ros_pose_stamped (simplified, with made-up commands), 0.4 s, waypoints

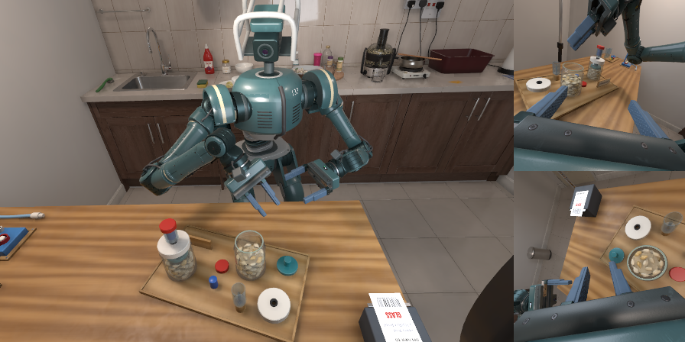R 477 -208 225, 48 41 -78, 15 -91 -39, 36. L 387 -68 174, 1 -98 -19, -100 -2 3, 110. Base. Camera 933 -417 705, -75 30 -59, 39 92 -3
right_pose: {position: {x: 0.4768, y: -0.2080, z: 0.2255}, orientation: {x: -0.943, y: -0.019, z: -0.257, w: 0.211}}
right_gripper: {position: 0.0357}
left_pose: {position: {x: 0.3870, y: -0.0675, z: 0.1736}, orientation: {x: 0.558, y: -0.534, z: 0.443, w: 0.455}}
left_gripper: {position: 0.1100}
base: {forward: 0.0000, left: 0.0000, turn_left: 0.000}

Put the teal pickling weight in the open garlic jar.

right_pose: {position: {x: 0.5145, y: -0.1696, z: 0.1455}, orientation: {x: -0.965, y: 0.138, z: -0.220, w: 0.040}}
left_pose: {position: {x: 0.3658, y: -0.1183, z: 0.1036}, orientation: {x: 0.579, y: -0.516, z: 0.465, w: 0.427}}
base: {forward: -0.0005, left: 0.0003, turn_left: 0.000}
